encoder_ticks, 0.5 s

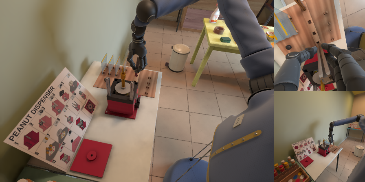R joints 130 37 -122 109 -73 28 -15, 720 -221 182, -1 1 -100, -99 13 2, 4, tips 0 -16 176, 15 14 179, -15 8 177. Torso joints 497. Base. Camera 402 451 788, 28 -61 -74, -89 -46 5
3527,2469,656,3294,1213,2365,1879,4,0,-16,176,15,14,179,-15,8,177,497,0,0,2048

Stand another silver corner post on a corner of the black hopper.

3577,2408,682,3321,1240,2442,1990,0,0,-8,173,15,3,175,-15,6,176,497,0,0,2048
